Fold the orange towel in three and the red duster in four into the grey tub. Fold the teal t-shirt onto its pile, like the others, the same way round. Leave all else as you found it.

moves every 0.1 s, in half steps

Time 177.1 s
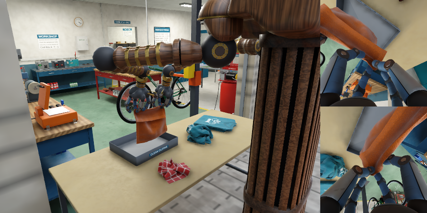C517 R497620631479594527451467581003t500493677i548500679m499515680r452500679e605516641 L456613592479594525547533418001t500507678i547500679m498486681r453500679e443520476

R480510519512488507500 L481500520513492509500
R480510519512488507500 L482500518513492509500
R483508520512490507500 L482500518511492508500
R483508520512490507500e492508497 L480500519511492508500e503508512
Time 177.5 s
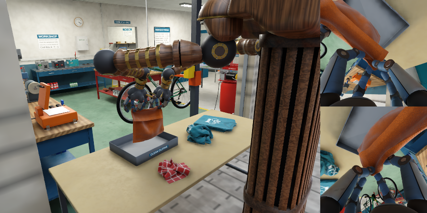C517 R492622636472590533447457573002t500493677i548500679m498515680r452500679e605518640 L451613597471590532549542424001t500507678i547500679m498486681r453500679e443523476

R483508520513490509500e489508496 L480500519513492509500
R481508520513490509500 L480498519513494509500
R483508520511490508500 L482500518511494508500
R485508519510490506500 L482498518511492508500
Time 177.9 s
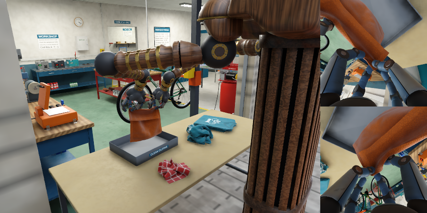C517 R487624641465585538444448565002t500493677i548501679m498515681r452500679e604520640 L446614601464585538550552431001t500507678i548500679m499486681r453500679e444525477

R486508518510490506500 L486498516511492508500
R490506512509494505500 L490498512507496505500
R495502507506496504500 L492500506504498505500
R499500503 L496498500504498503500
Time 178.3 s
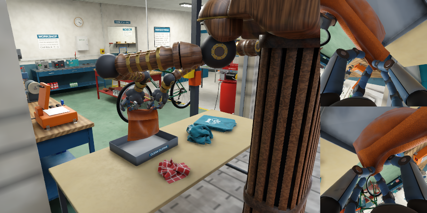C517 R484625644460582540443443559002t500493677i548501679m498515681r452500679e604522640 L444614604460582541551557435001t500507678i548500679m499486681r453500679e444528478

hold
R504498498503500501500 L501496497
Re492498497
hold
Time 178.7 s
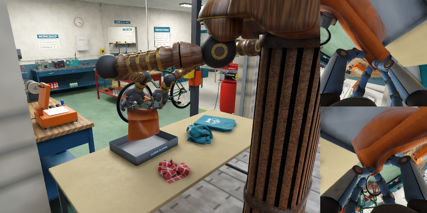C517 R484625644460582541443442559002t500493677i548501679m498515681r452500679e604522640 L444613604460582541551557435001t500507678i548500679m499486681r453500679e444528478

hold
hold
hold
hold
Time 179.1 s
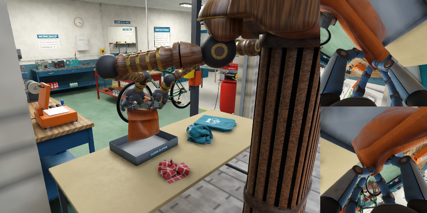C517 R484625644460582541443443559002t500493677i548501679m498515681r452500679e604522640 L444614604460582541551557435001t500507678i548500679m499486681r453500679e444528478

hold
hold
hold
hold
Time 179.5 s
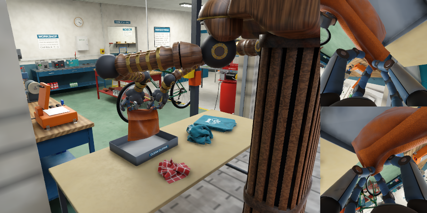C517 R484625644460582541443443559002t500493677i548501679m498515681r452500679e604522640 L444614604460582541551557435001t500507678i548500679m499486681r453500679e444528478

hold
hold
hold
hold
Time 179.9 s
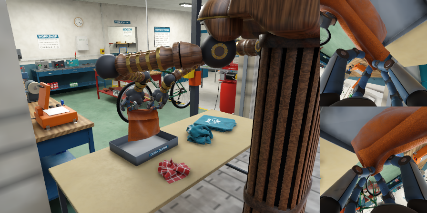C517 R484625644460582541443443559002t500493677i548501679m498515681r452500679e604522640 L444614604460582541551557435001t500507678i548500679m499486681r453500679e444528478

hold
hold
hold
hold
R504500498 L503498496
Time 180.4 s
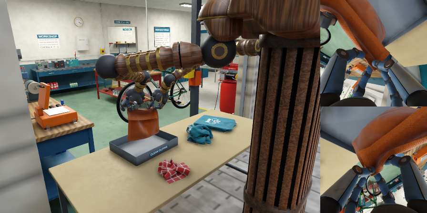C517 R484625644460582541443442559002t500493677i548501679m498515681r452500679e604522640 L444614604460582541551557435001t500507678i548500679m499486681r453500679e444528478

R511504490 L510504488
R518510482 L518510478e500506496
R523516475500500500500 L525516470e499512489
R526520472 L526522467e500516491
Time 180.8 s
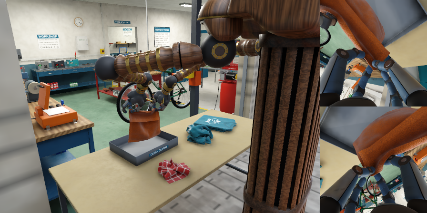C517 R488629640460582541443443559002t500493677i548501679m498515681r452500679e605524640 L448617600460582541551557435001t500507678i548500679m499486681r453500679e444529476

R525524474 L525526470
R521524479 L522524476
R516526483 L517526480
R512526488e494514496 L513526485
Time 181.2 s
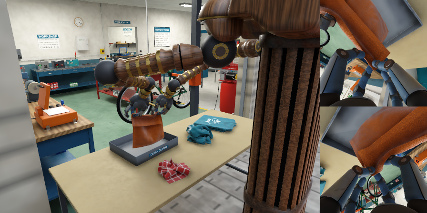C517 R492634636460582541443443559002t500493677i548501679m498515681r452500679e607528640 L452623595460582541551557435001t500507678i548500679m499486681r453500679e444534473

R509526491 L510526488
R505524493 L505524491e504514505
R502528499 L498526496e506516508
R496528506 L495528503e507516514
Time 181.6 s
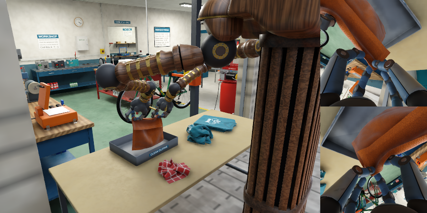C517 R492641635460582541443443559002t500493677i548501679m498515681r452500679e606532639 L452629594460582541551557435001t500507678i548500679m499486681r453500679e445537472

R492530511 L490530512
R486530516 L484528517
R481524520 L482524518501500502500
R481518520 L480518519
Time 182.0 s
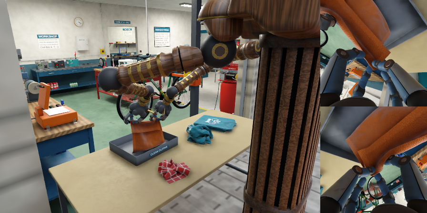C517 R488647639460582541443443559002t500493677i548501679m498515681r452500679e603537638 L448635598460582541551557436001t500507678i548500679m499486681r453500679e446541475

R479512521503500501500e480510490 L478512520502498504500e509508522
R478508524504500503500e478508491 L476508523504500503500e509506522
R477504527504500503500e480510490 L474504524504500503500e508506521
R475504526504498503500e480512490 L474504524504500503500e509508522
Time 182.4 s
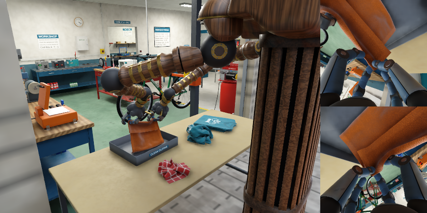C517 R483649644459581542444441558002t500493677i548501679m498515681r452500679e600539636 L443638604458580542550559437001t500507678i548500679m499486681r453500679e448543479

R476504528504500505500e477512489 L474504524502500504500e510508524
R476506528504500505500 L474506524502500504500e510508524
R477508527 L474506524504500505500e511510526
R478510524504500503500 L476510523504500505500
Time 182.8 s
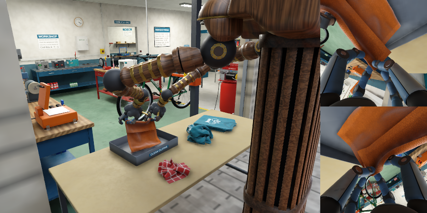C517 R477652650457579543445439557002t500493677i548502679m498515681r452500679e596540634 L437640609456579544548562438001t500507678i548500679m499486681r453500679e449544483

R480512523504500505500 L479514521504500503500
R480516523504500505500 L478516520504500505500
R481518520504500505500 L478516520504500505500
R481520520506500504500 L478518520504500505500
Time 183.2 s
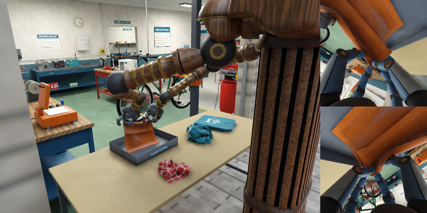C517 R472656655455577546447436555002t500493677i548502679m498515681r452500679e593545631 L432644614455577546547564439001t500507678i548500679m499486681r453500679e451548486

R482520522e472522478 L480520519504500505500e516516528
R483522520504500503500e473522477 L480522519
R483520520504500505500e473524477 L480520519504500505500
R483520520504500505500 L482520518
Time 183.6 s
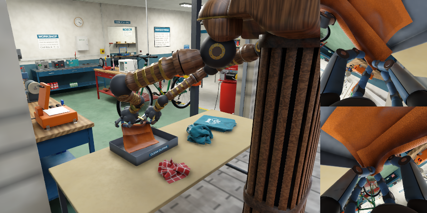C517 R467661660453575548448433553002t500493677i548502679m498515681r452500679e589550627 L428650619453574548545567441001t500507678i548500679m499486681r453500679e454551490

R483522520504500503500 L481520516502498504500
R485522519504500503500 L482520518504500503500
R485522519504500505500 L481522516504500505500
R486524518 L481524516
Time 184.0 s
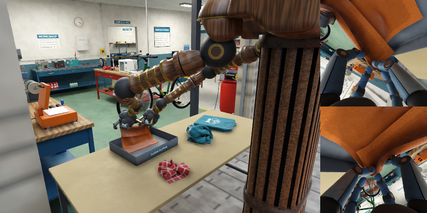C517 R463667664452573549449431552002t500493677i548502679m498515681r452500679e585555623 L423655623452572549544569442001t500506678i548500679m499486681r453500679e458556494

R487522515504500503500 L485522514502500504500
R488520512504500503500 L486518512504500503500
R492514511 L491514509504500503500e519512526
R497510508503500501500 L494508505
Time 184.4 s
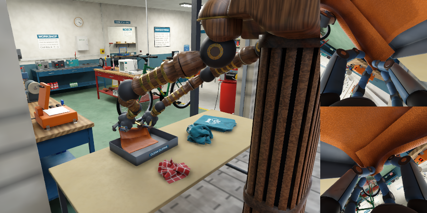C517 R460671667451572550450430551002t500493677i548502679m498515681r452500679e581560618 L421660626451571550543570443001t500506678i548500679m499486681r453500679e462559498

R500502504 L496502502
hold
hold
hold
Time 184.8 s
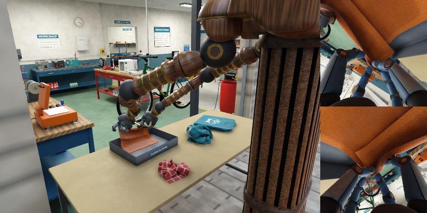C517 R460672667451571550450430551002t500493677i548502679m498515681r452500679e580561617 L420660626451571551543570443001t500506678i548500679m499486681r453500679e462559499

hold
hold
R501496502 L499496498
R495496507 L497496499
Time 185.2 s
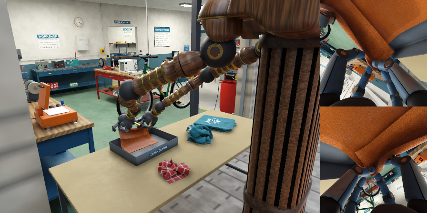C517 R460672668451571550450430551002t500493677i548502679m498515681r452500679e580561617 L420660627451571551543570444001t500506678i548500679m499486681r453500679e462559499

R488496512e466504472 L496496500
R484496517503500501500e461506466 L494496501
R482494518e462510463 L494496501
R490496512e471512468 L497498499
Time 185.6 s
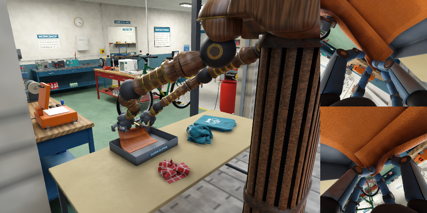C517 R456672671450571551450429550002t500493677i548502679m498515681r452500679e574561612 L419661627451571551543570444001t500506678i548500679m499486681r453500679e463559500

R498496505e479510475 L499502498
R504500503 L505510496
R505502497 L505520493
R507504496 L507530492
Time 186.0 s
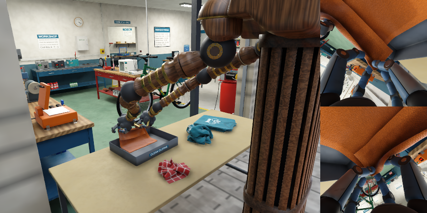C517 R455673671450571551451429550002t500493677i548501679m498515681r452500679e573562610 L419664627451571551543570444001t500506678i548500679m499486681r453500679e464561500

R507506496 L507534492
R508506494 L509532491
R507504492 L508530489
R509504491 L509528491e522518518
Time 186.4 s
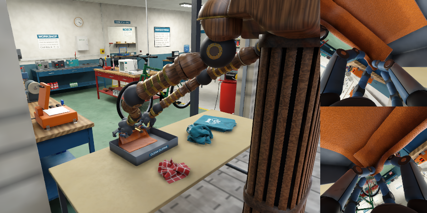C517 R456675671450571551450429550002t500493677i548501679m498515681r452500679e573564610 L420672625451571551543570444001t500506678i548500679m499486681r453500679e467566501

R513504489 L509528491e521516521
R514504488 L511528490
R516504488 L511524490
R517504485499500498500 L510516488497498499500
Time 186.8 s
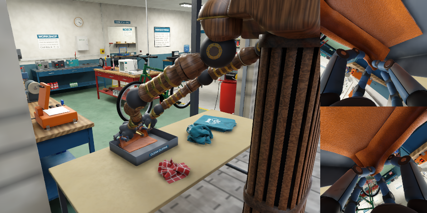C517 R458676669451571551450429550002t500493677i548501679m498515681r452500679e575564611 L422678624451571550543570444001t500506678i548500679m499486681r453500679e470570501

R519504484496500497500 L514512487496498497500
R520504481496500495500 L516508483496500495500
R522504480496500495500 L519506480496500495500
R522504480496500495500e499494503 L519504480496500495500
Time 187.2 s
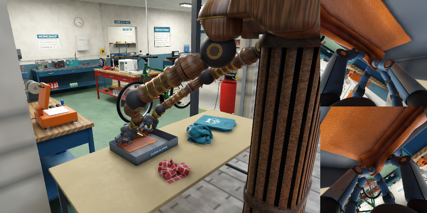C517 R462678665453574548448432553002t500493677i548501679m498515681r452500679e578564614 L425681620453574548546567442001t500507678i548500679m499486681r453500679e469570500

R521504479496500495500 L520502481496500495500
R518502482496500495500 L514498484496500497500
R514502488 L514500487496500497500
R508498494 Le503494512
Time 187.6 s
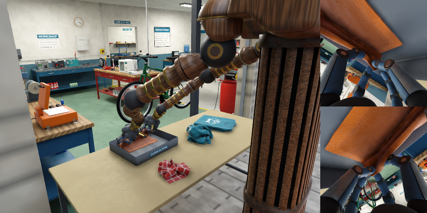C517 R465679662455576547447435554002t500493677i548501679m498515681r452500679e580562616 L428681617454576546547564440001t500507678i548500679m499486681r453500679e468570497

R505498496 L503498496
hold
hold
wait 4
R505496497
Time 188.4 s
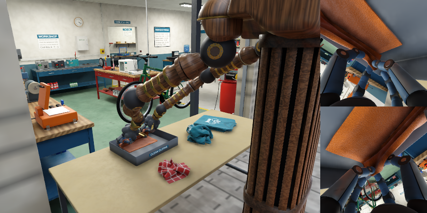C517 R465679662455576546447435554002t500493677i548501679m498515681r452500679e580562616 L428681617454576546547564440001t500507678i548500679m499486681r453500679e467569497

hold
hold
hold
R507500492496500497500 L505500496496500497500
